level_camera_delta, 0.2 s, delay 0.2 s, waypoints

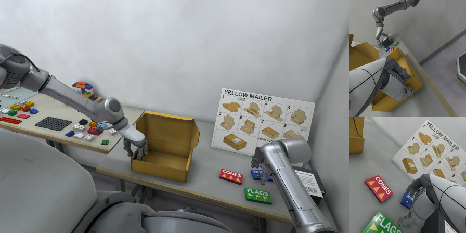R 366 577 578, 1 100 0, 6 0 100, 71, tips 11 7 134, 25 94 135, 6 95 135, -12 95 132. L -133 588 646, 0 100 0, -96 0 27, 5, tips 17 -39 134, 25 -60 135, 7 -60 135, -11 -59 132. Base. Camera 1437, 3 50 86, 100 -6 0

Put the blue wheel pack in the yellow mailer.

R501502502500498500499t500501501i500500501m500500499r500500500 L501501502500500500495t501485496i499507497m500504498r500504498 B541475500
